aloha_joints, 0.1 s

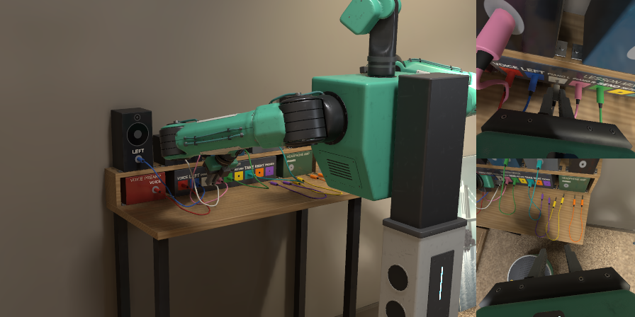R joints 86 86 -66 140 89 -80 35, 432 -332 283, 44 16 -88, 34 -94 0, 37. L joints 75 25 -93 85 39 -65 74, 752 90 49, 63 1 -77, 1 -100 -1, 12. Torso joints 666. Base. Camera -1108 1250 632, 80 -55 -22, -56 -83 1
[1.314, 0.433, -1.622, 1.485, 0.677, -1.137, 1.299, 0.11, 1.500, 1.501, -1.158, 2.436, 1.551, -1.394, 0.613, 0.33, 0.666, 0.000, 0.000, 0.000]

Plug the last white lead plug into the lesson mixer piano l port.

[1.324, 0.417, -1.634, 1.442, 0.689, -1.108, 1.286, 0.00, 1.499, 1.498, -1.160, 2.431, 1.549, -1.394, 0.610, 0.33, 0.666, 0.000, 0.000, 0.000]
